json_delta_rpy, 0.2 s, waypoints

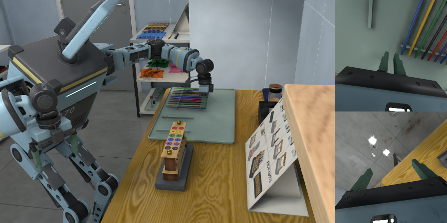R 379 -330 233, 0 0 -100, 25 97 0, 110. L 467 550 56, 0 -1 -100, -34 94 -1, 15. Base. Camera 1135 -872 804, -48 76 -45, 86 51 -5

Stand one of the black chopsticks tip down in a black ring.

{"right": {"position": {"x": -0.2, "y": 0.2, "z": 0.2}}, "left": {"position": {"x": -0.1, "y": 0.0, "z": 0.0}}, "base": {"forward": -9.4, "left": 8.4, "turn_left": 0.0}}
